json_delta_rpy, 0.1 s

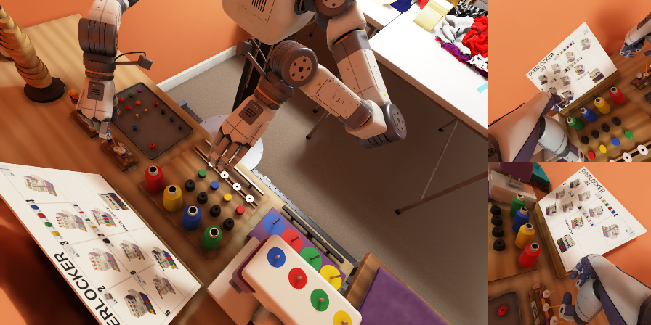R 633 -2 945, 0 0 -100, 77 64 0, 15, tips 17 26 106, 17 68 108, 6 43 74, -10 40 66, -21 39 59. L 500 290 1073, 0 0 -100, -100 0 0, 96, tips 15 12 123, 21 -106 124, 4 -106 125, -13 -107 122, -28 -104 102. Base. Camera 790 448 1550, -50 -19 -85, -65 73 22

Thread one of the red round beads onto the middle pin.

{"right": {"grip": 0.32, "thumb": {"thumb_x": 0.1, "thumb_y": -9.5, "thumb_z": 8.1}, "index": {"index_x": 0.4, "index_y": 11.2, "index_z": 7.8}, "middle": {"middle_x": -1.0, "middle_y": 7.5, "middle_z": 17.1}}}
